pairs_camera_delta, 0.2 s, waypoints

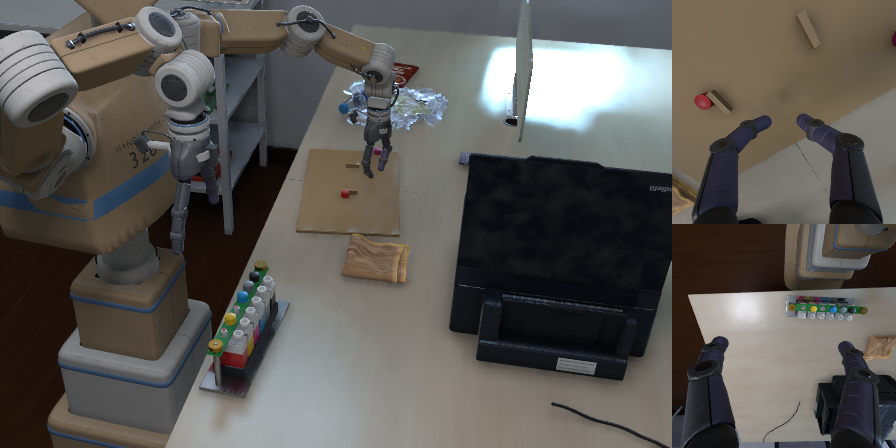R -218 -7 1301, -2 84 55, 24 -53 82, 126, tips 0 -74 146, 0 74 147. L 103 -140 2136, -2 84 54, 59 -43 68, 29, tips 0 23 146, 0 -22 147. Base. Camera 1094, 2 -84 -55

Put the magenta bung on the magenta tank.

R: position x=+0 y=+0 z=+0 thumb thumb_x=+0 thumb_y=+0 thumb_z=+0 index index_x=+0 index_y=+0 index_z=+0 | L: position x=+0 y=+0 z=+0 rotation rx=-0.1 ry=+0.0 rz=+0.0 grip=-1 thumb thumb_x=+0 thumb_y=+0 thumb_z=+0 index index_x=+0 index_y=+0 index_z=+0 | base forward=-9 left=+48 turn_left=+0.0
